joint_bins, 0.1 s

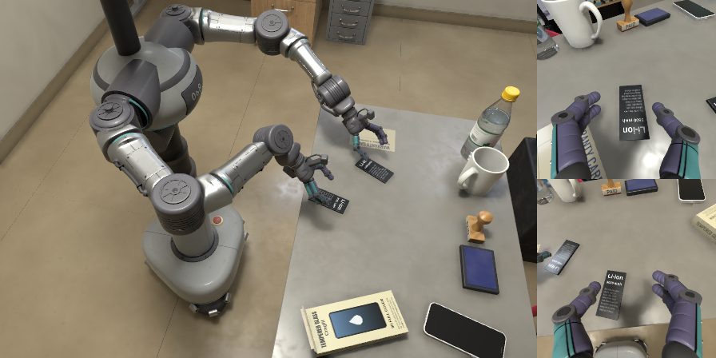R joints 90 45 90 107 48 71 -18, 458 -156 955, 71 -2 -70, -5 -100 -2, 53, tips 0 -33 96, 8 32 97, -8 32 97. L joints 93 11 69 56 77 23 -65, 557 13 921, 71 -40 -59, -56 -82 -12, 53, tips 0 33 96, 8 -32 97, -8 -32 97. Torso joints 292. Camera 438 -677 1654, -12 59 -80, 98 21 0

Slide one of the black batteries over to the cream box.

129 113 127 110 139 136 125 162 128 128 128 128 128 128 128 128 128 128 128 128 128 128 128 128 163 128 128 128 128 128 128 128 128 128 128
